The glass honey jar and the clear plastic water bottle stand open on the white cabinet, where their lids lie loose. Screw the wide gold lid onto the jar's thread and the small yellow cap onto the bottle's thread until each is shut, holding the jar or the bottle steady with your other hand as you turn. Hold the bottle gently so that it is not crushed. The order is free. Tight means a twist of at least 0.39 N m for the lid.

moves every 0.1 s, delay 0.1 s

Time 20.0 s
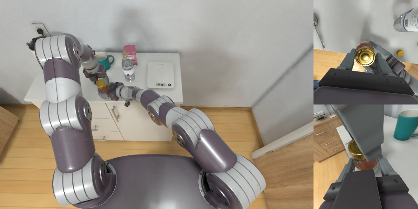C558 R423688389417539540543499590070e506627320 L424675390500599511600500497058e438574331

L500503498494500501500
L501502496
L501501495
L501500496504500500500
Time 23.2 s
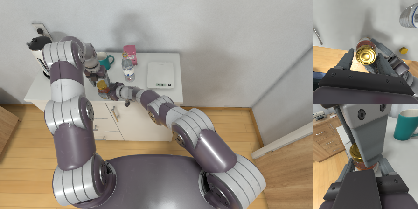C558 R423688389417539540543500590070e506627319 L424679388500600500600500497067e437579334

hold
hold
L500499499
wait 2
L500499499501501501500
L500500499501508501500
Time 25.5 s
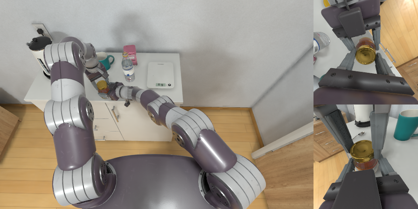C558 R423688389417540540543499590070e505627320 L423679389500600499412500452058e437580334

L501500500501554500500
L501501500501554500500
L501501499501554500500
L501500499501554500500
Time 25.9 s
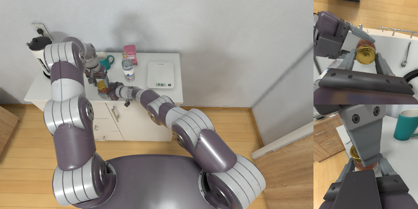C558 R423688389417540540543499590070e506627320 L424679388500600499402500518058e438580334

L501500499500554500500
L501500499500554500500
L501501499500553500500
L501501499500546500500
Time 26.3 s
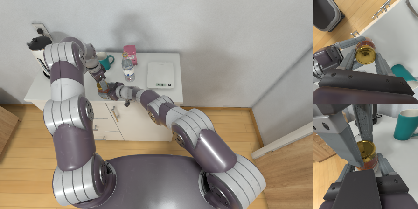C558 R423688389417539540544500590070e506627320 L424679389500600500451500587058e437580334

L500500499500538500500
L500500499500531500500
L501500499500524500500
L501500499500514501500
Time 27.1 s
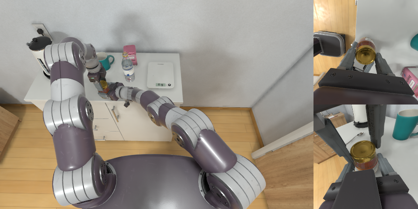C558 R423688390418539542546500589070e505627319 L424679389500600500506500600058e437580334

hold
hold
hold
hold
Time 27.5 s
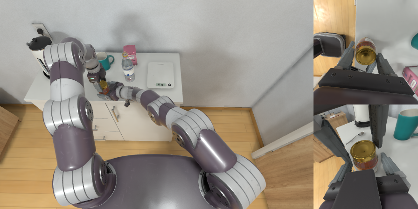C558 R423688389417539540544500590088e506627319 L423680388500600500508500600066e437580334

hold
R502498498 L501499499
R507497496
R514495494
R526492492 L501497499
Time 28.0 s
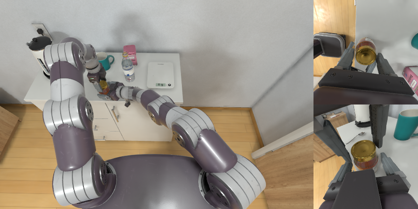C558 R424688388417539540543500590088e506626319 L423680388500600500508500600066e437580334

R539489491501501501500 L503495498
R550485499502504502500 L508489498
R557483509502508504497 L516484497500497500497
R559481519504513507500 L529487496500483500500
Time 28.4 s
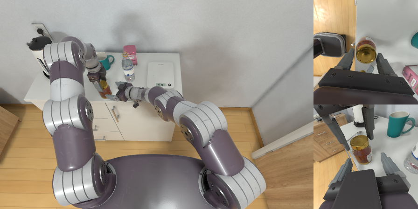C558 R439684387418538543546499589088e514615319 L425678388500600500508500600066e438579333

R559481527506518509496 L540495495500467500496
R559480531508521510500e523502494 L539501495500456500500
R560480532509523510500 L533503496500450499494
R560480531510522509500 L529504495500448499500
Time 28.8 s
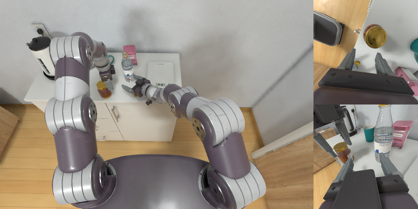C558 R462676397426525563565499576081e524611318 L438675387499600501468499595059e446574332

R560480531509521508500 L527504496500447499495
R559482531508517506500 L527504496500447499500
R554486530506512504497 L528505496500447499497
R541494528 L530506497500448499500
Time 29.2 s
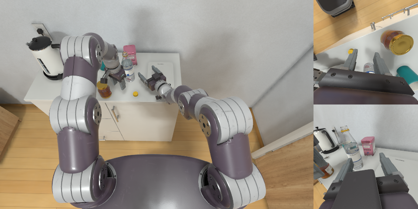C558 R490668412447507584585500553081e534613319 L451678386500600500407500537045e454574333

R526502524501503501500 L531508497499449499500
R512505516 L532513500499457499500
R503505508 L531516503500467500500
R499502502 L521515504501481500500
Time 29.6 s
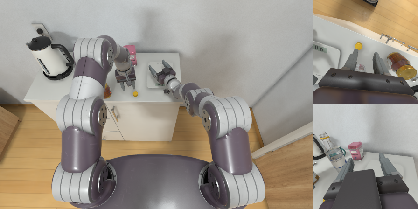C558 R499668421450505586586500550078e537617322 L462681385500600500403500476045e459577334

L510511504
L502506503
L500503501
hold
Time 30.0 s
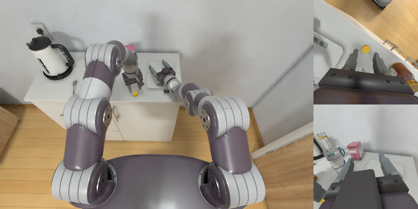C558 R499669421450505587587500550078e537618322 L468687388499600500408500460045e463582336

L500499499500500500500
hold
hold
R500499499
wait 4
R500499499 L499500499
hold
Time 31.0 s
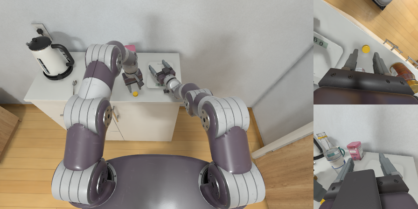C558 R498669421450505587587500550078e537618322 L468687388500600500408500461045e463582336

hold
hold
L500505500500500500497
L499511500
L499518500500500500497
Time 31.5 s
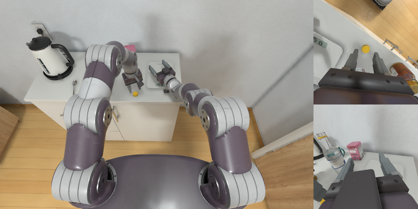C558 R498669421450505587587500550078e537618323 L468688388500600500408500461042e463583336

L499522500
L499521500
L499516499
L500511499
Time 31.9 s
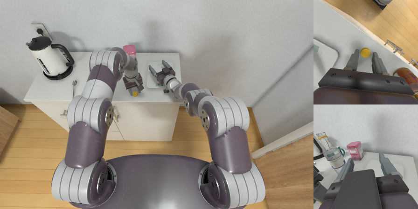C558 R498669421450505587587500550078e537618322 L467697388500600499408499461039e463591338

L500507499
L500503499
hold
hold
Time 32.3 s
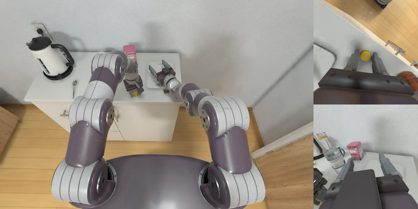C558 R498669421450505587587500550078e537618322 L467701388500600500408499461039e463594339

L501499499500500499480
hold
L500499499
hold
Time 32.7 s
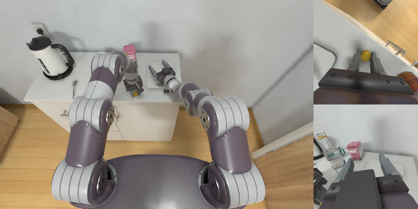C558 R498669421450505587587500550078e537618322 L467701388500600500408500460030e462594339

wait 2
L500492498
L499484497500498500500
L497470493500489500500
L495460488500477500500
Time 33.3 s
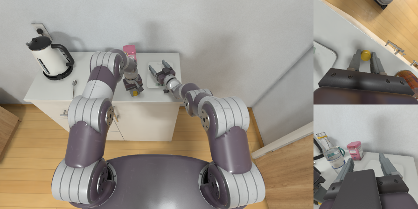C558 R498669421450505587587500550078e537618322 L467698388500600500409500460030e462591338

L494457485500463500500
R499498498 L494461484499451500500
R493498496 L494465485499446500500
R485497494 L494469486499445500500
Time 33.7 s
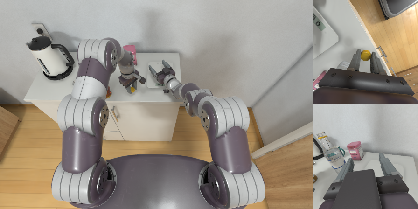C558 R498669421450505587587500550078e537618323 L465681383500600501439501421030e461575332

R472495488 L494471486499444500500
R459493483 L494472486500444500500
R448492478 L493472486500445500500
R443492478 L493471486500445499500
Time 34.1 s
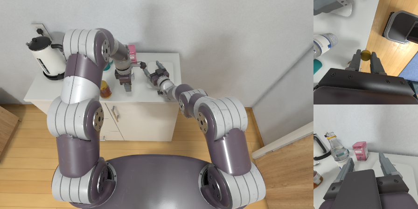C558 R487668417450505587587500550078e530616320 L462669377500600500515500401030e459564325

R445498483 L494468485500445499500
R453503491e475515493 L494465484499447500500e498486489
R470507498e484517498 L493461483499456500500e496475477
R486508503e492513503 L493460483500467500500e495474475
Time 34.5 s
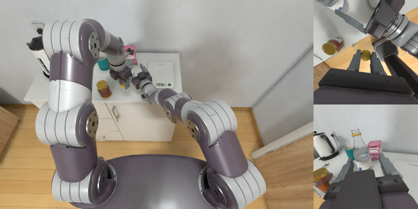C558 R463667410450505587587500550078e517619316 L459654371500600500586500449030e457550315

R496504503 L496469488500481500500e497482482
L499482495e499493493
L500492500e500499500
Le500501502
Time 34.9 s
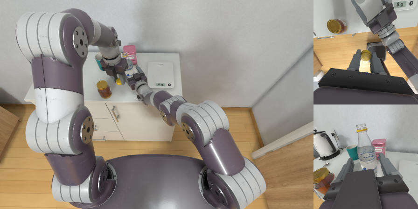C558 R460670412450505586587500550078e516621317 L457644367500600501595500470030e456546310

L501500500
hold
hold
hold
hold
